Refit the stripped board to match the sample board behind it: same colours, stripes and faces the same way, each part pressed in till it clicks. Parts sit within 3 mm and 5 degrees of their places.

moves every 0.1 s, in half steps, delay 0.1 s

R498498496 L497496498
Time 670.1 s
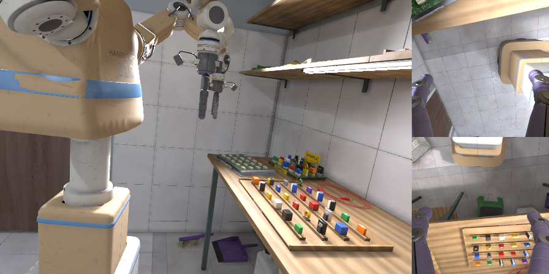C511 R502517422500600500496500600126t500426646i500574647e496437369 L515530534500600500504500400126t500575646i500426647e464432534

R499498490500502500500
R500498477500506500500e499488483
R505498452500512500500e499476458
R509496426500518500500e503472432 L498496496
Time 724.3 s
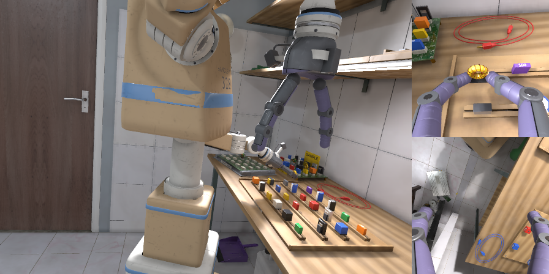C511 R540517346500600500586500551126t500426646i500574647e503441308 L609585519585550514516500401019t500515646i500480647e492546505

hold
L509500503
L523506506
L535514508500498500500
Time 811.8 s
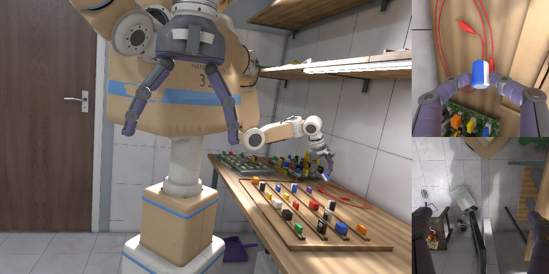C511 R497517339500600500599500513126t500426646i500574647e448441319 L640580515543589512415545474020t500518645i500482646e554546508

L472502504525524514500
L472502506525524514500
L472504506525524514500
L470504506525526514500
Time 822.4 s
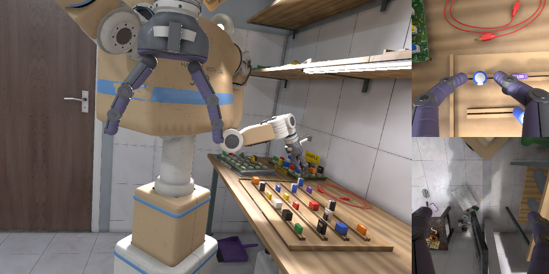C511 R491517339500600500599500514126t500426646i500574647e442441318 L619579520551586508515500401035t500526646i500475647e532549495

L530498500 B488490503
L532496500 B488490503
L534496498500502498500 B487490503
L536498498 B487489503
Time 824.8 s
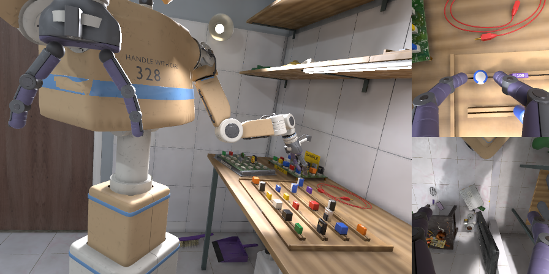C511 R463517334500600500598500518126t500426646i500574647e415441311 L618579520551586508515500401035t500526646i500475647e529539491

hold
L500508502t500497499i500503499
L500520502t500494498i500508498
L500534500500498500500t500497499i500504499
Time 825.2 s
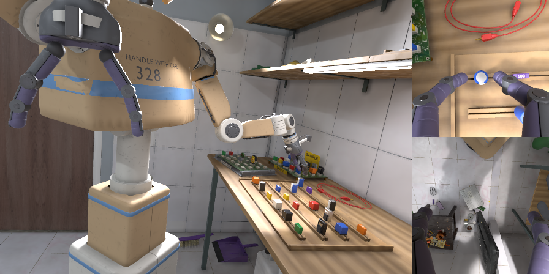C511 R463517334500600500598500518126t500426646i500574647e415441311 L619580520551586508515500401034t500526646i500475647e529539490

L500544500t500501501i500499501
L498536500t500503501
L498522500i500497501
L498510500
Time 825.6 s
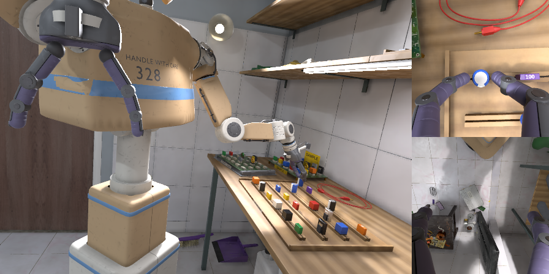C511 R463517334500600500598500518126t500426646i500574647e415441311 L619588520550586508516500401030t500524646i500477646e529539488

hold
hold
Lt500495500i500505500
hold
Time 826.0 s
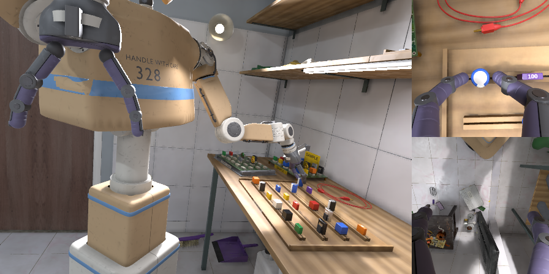C511 R463517334500600500598500518126t500426646i500574647e415441311 L619589520551586508516500401032t500525646i500476647e529539487

Lt500495500i500505500
Lt500495500i500505500
Lt500499500i500501500
Lt500492497i500512495
Lt500485493i500524489
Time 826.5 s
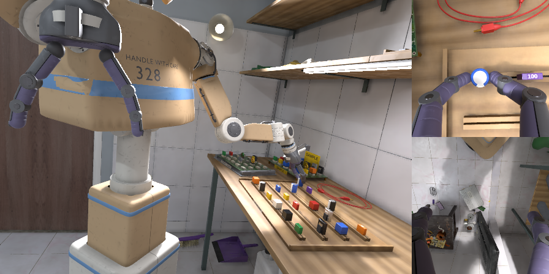C511 R463517334500600500598500518126t500426646i500574647e415441311 L619589520551586508516500401023t500520646i500480647e529539487

Lt500479490i500532484
L498494500i500530485
L498484500i500530485
L498470502
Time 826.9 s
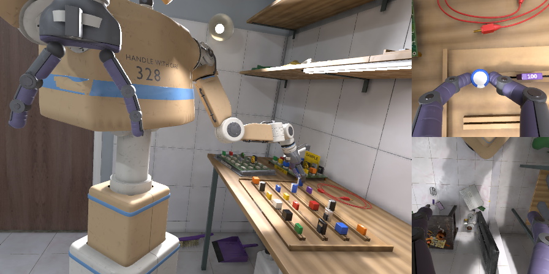C511 R463517334500600500598500518126t500426646i500574647e415441311 L619589520551586508515500401018t500518645i500483646e529539487

L498446504
L496428506
L486436520
L475454539498498500500
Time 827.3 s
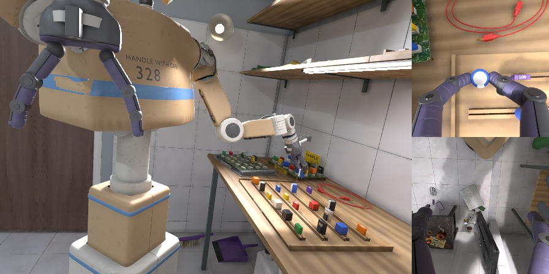C511 R463517334500600500598500518126t500426646i500574647e415441311 L618577521551586509516501401018t500518645i500483646e529539490

L461470565498494500500
L450482585500492500500
L444490591500492500500
L440492595500492500500
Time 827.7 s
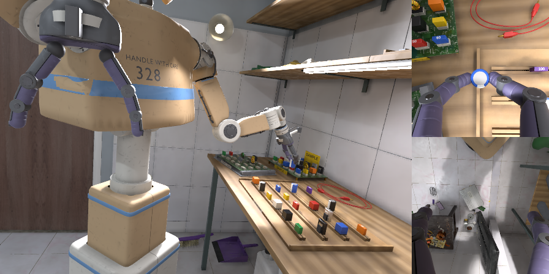C511 R463517334500600500598500518126t500426646i500574647e415441311 L610572535551585510520500402018t500518645i500483646e527541496

L442492595500492502500
L442494597500492502500
L442496597502490500500
L440496595502490500500
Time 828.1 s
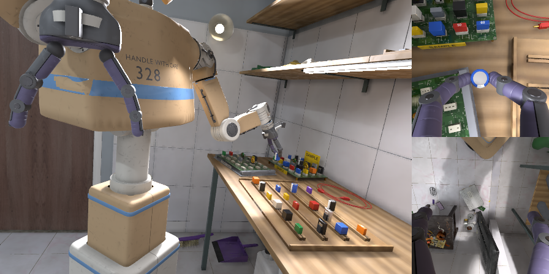C511 R463517334500600500598500518126t500426646i500574647e415441311 L598571555550586512525499403018t500518645i500483646e526541501

L440496595500490502500
L442500595500492502500
L442502595500492500500
L440502595502492500500
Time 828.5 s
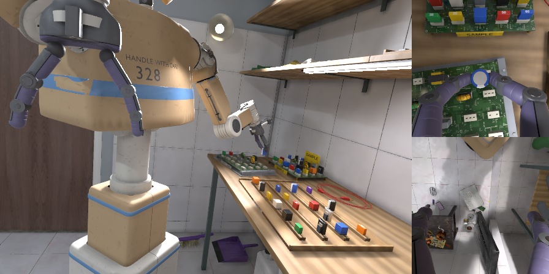C511 R463517334500600500598500518126t500426646i500574647e415441311 L586572576549586515531499405018t500518645i500483646e529539508

L440502595502490502500
L444502591502490502500
L450502579500492502500
L457502565500494500500
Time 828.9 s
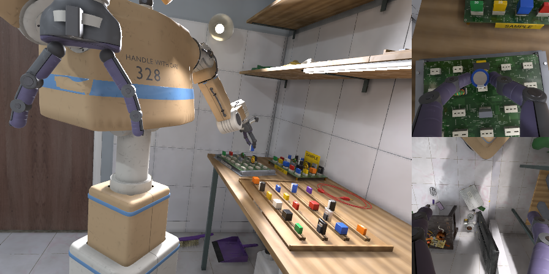C511 R463517335500600500598500518126t500426646i500574647e415441311 L574573595548586519537500407018t500518645i500483646e531534519

L469500547502496500500
L481498528502496500500
L488498512
hold
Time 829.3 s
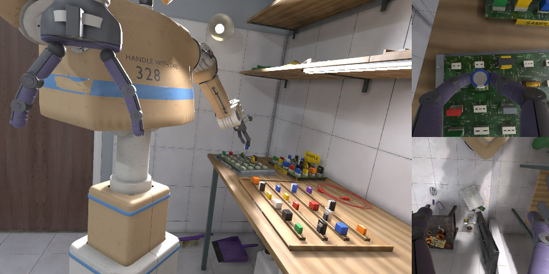C511 R464517335500600500598500518126t500426646i500574647e415441311 L568574604548586520539500408018t500518645i500483646e531531526

hold
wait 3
L496496498
hold
hold
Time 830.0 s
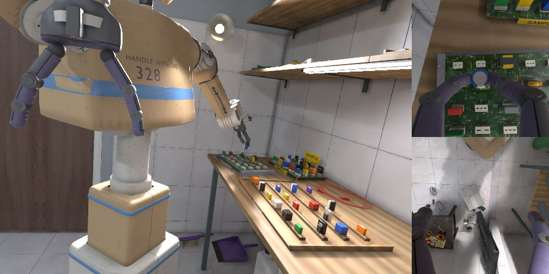C511 R464517335500600500598500518126t500426646i500574647e415441311 L568574604547586520540500408018t500518645i500483646e530531527

hold
L508498504
L520502510
L532508513
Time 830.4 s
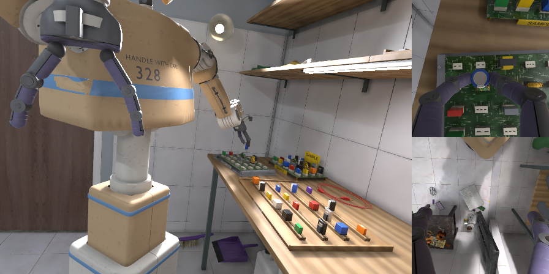C511 R463517335500600500598500518126t500426646i500574647e415441311 L570574605547586520540500408018t500518645i500483646e531531527

L536514515
L526528511500500500500
L510540506
L502536500
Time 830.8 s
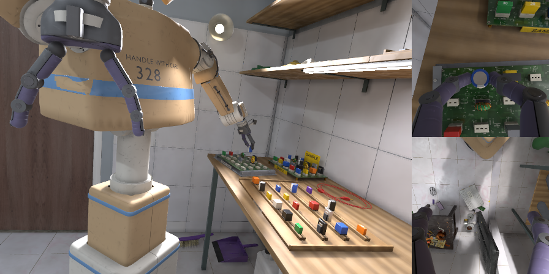C511 R464517335500600500598500518126t500426646i500574647e415441311 L576579607547586520539500408018t500518645i500483646e533527530

L498522498
L496516498
L496516500
L498516500
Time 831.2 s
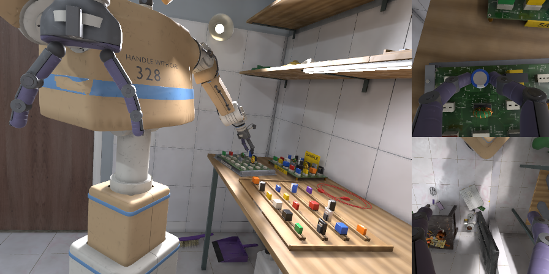C511 R464517334500600500598500518126t500426646i500574647e415441311 L576585607547586520539500408018t500518645i500483646e533527531

L500518500
L500518498
hold
L500514498
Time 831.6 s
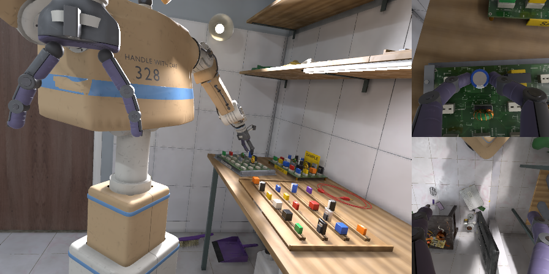C511 R463517334500600500598500518126t500426646i500574647e415441311 L576586608548585521539500408018t500517645i500482646e533526531

L500510500
L498500498
L496496498
L498494498
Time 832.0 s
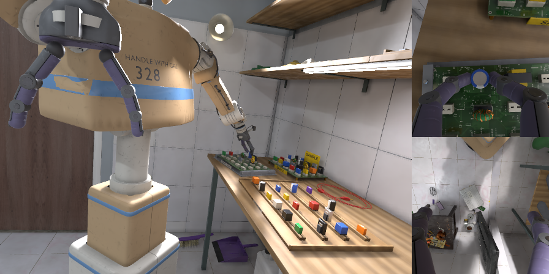C511 R463517334500600500598500518126t500426646i500574647e415441311 L576587607547586520539500408018t500517645i500482646e533526531

hold
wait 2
Lt500490496i500516494
Lt500501500i500501500
Lt500502500i500498500
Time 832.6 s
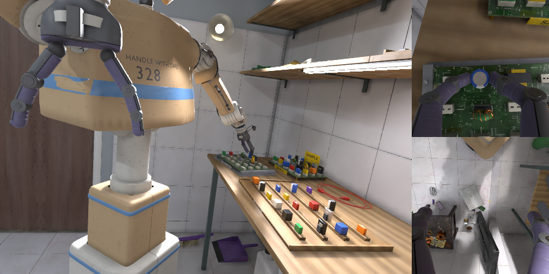C511 R464517335500600500598500518126t500426646i500574647e415441311 L576587607547586520539500408019t500518645i500482646e533527531

Lt500503500i500497500
hold
hold
L496490500
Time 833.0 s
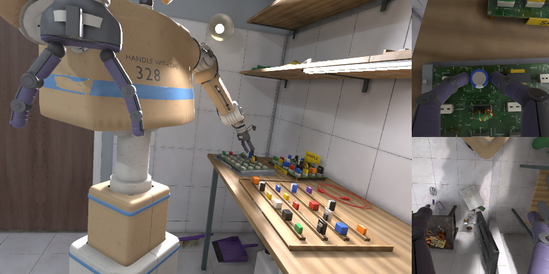C511 R464517335500600500598500518126t500426646i500574647e415441311 L576587607547586520539500408026t500521645i500478646e533527531

L496480500
L498462498i500499500
L498442494t500502501
L500442480t500505501i500496500
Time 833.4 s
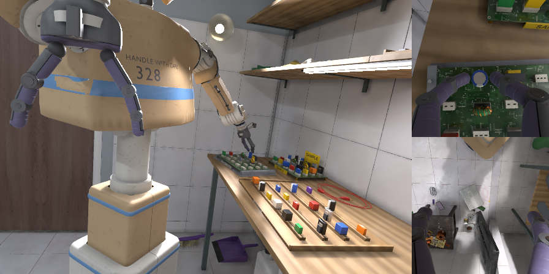C511 R464517335500600500598500518126t500426646i500574647e415441311 L576581607547586520540500408026t500521645i500478646e533527530

L503458460500502500500t500505501i500496500
L505476434500506500500t500504500
L506488410500506500500t500502500
L508496396498506500500
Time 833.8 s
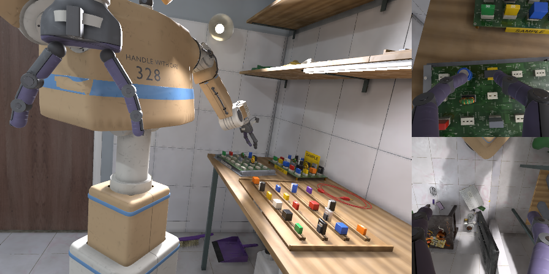C511 R464517335500600500598500518126t500426646i500574647e415441311 L577574597547586520538501407035t500526646i500474646e533531523

L510498392498508500500
L510498394498508498500
L510500394498506498500
L510500392498506500500
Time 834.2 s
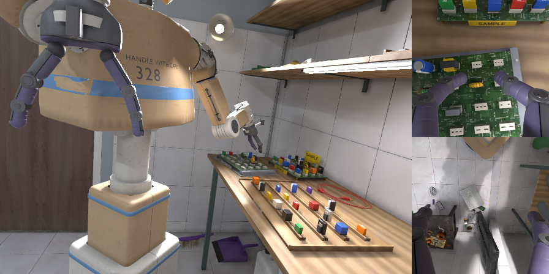C511 R464517334500600500598500518126t500426646i500574647e415441311 L580574574549586518534500406036t500527646i500474646e527539507

L508502394500508500500
L508502396
L510502394498506500500
L510502396498508500500
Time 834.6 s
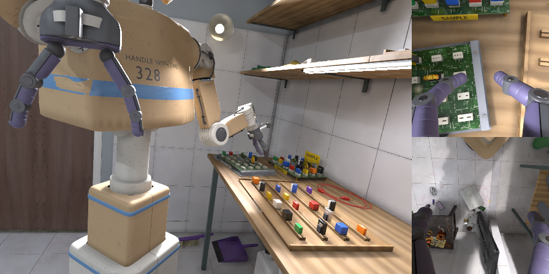C511 R463517334500600500598500518126t500426646i500574647e415441311 L582574552549586516530501405036t500527646i500474646e515545496

L510504394498508500500
L510504396498506498500
L510504394498506498500
L512504394498508498500
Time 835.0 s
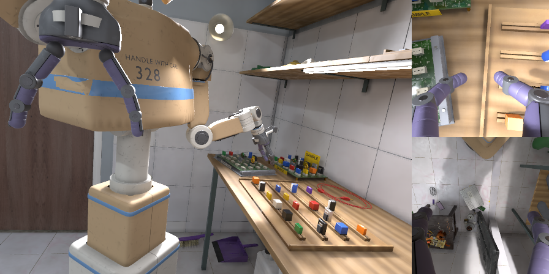C511 R463517334500600500598500518126t500426646i500574647e415441311 L584575529550586514526501403036t500527646i500474646e501549497

L512504396498508500500
L512504394498508500500
L510508394498508500500
L510508394498508500500
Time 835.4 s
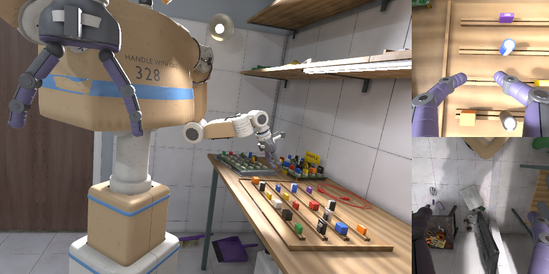C511 R463517334500600500598500518126t500426646i500574647e415441311 L587577507550586512521501402036t500527646i500474646e497547514

L510506394498508500500
L508504406498506500500
L506502422498506500500
L505500440
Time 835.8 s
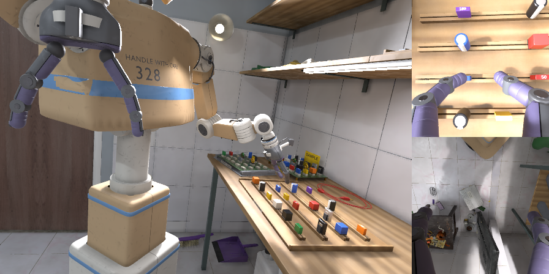C511 R464517334500600500598500518126t500426646i500574647e415441311 L589579486550586510517501402036t500527646i500474646e511541523

L503500460
L502498480
L500496494498502500500
L500496500
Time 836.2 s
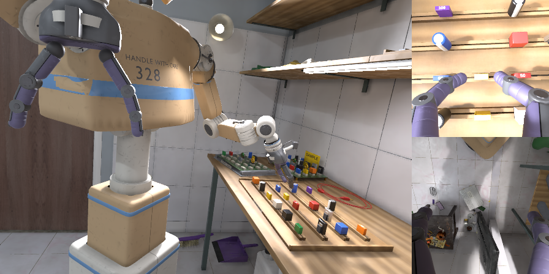C511 R463517334500600500598500518126t500426646i500574647e415441311 L589580478551586509516500401036t500527646i500474646e518540521

hold
hold
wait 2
L500498502
hold
